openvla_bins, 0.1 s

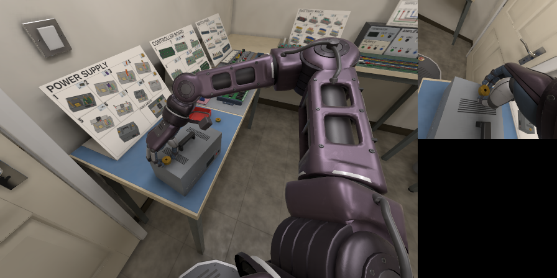R -116 55 438, 1 69 72, -83 40 -38, 24, tips 13 21 105, 20 57 105, 5 57 105, -9 36 47, -18 35 43. Base. Head -31 46. Camera 483, 0 -70 -72

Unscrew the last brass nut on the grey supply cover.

128 128 128 128 150 151 75 128 128 128 128 128 128 128 128 128 128 128 128 128 128 128 128 128 128 128 128
